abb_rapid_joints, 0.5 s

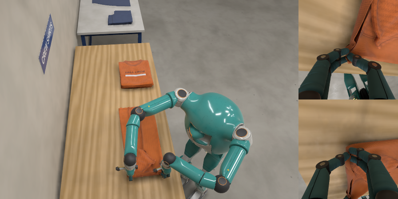R joints 110 45 -87 64 -82 88 -10, 610 -173 858, -7 -11 -99, -61 -78 13, 0, tips 0 -5 142, 12 9 145, -12 9 145. L joints 100 37 -69 97 -91 83 -35, 451 -35 857, -8 -18 -98, -43 -88 19, 0, tips 0 5 141, 12 -6 144, -12 -6 145. Torso joints 414. Base. Camera 1148 433 2375, -52 -46 -72, -68 73 3
T_ROB_R: MoveAbsJ [110.0,44.5,-87.3,63.5,-82.4,87.6,-10.1], vmax, fine, tool0;
T_ROB_R: g_MoveTo 0.0;
T_ROB_R: Set_thumb [0.0,-4.5,141.6];
T_ROB_R: Set_index [11.5,8.9,145.1];
T_ROB_R: Set_middle [-11.5,8.7,144.7];
T_ROB_L: MoveAbsJ [99.9,36.7,-68.8,96.8,-90.6,83.1,-35.4], vmax, fine, tool0;
T_ROB_L: g_MoveTo 0.0;
T_ROB_L: Set_thumb [0.0,5.1,141.3];
T_ROB_L: Set_index [11.5,-5.6,144.4];
T_ROB_L: Set_middle [-11.5,-6.3,144.8];
Set_torso [413.6];
Set_base [0.0,0.0,0.0];

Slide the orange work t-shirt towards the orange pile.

T_ROB_R: MoveAbsJ [112.7,50.2,-88.0,70.4,-80.3,87.7,-8.5], vmax, fine, tool0;
T_ROB_R: Set_thumb [0.0,14.2,130.4];
T_ROB_R: Set_index [11.5,-9.8,136.0];
T_ROB_R: Set_middle [-11.5,-9.2,135.8];
T_ROB_L: MoveAbsJ [103.6,35.2,-67.8,98.1,-89.1,85.9,-31.4], vmax, fine, tool0;
T_ROB_L: Set_thumb [0.0,-13.5,130.3];
T_ROB_L: Set_index [11.5,11.3,135.3];
T_ROB_L: Set_middle [-11.5,10.6,136.4];
Set_torso [412.0];
Set_base [0.0,-0.2,0.0];
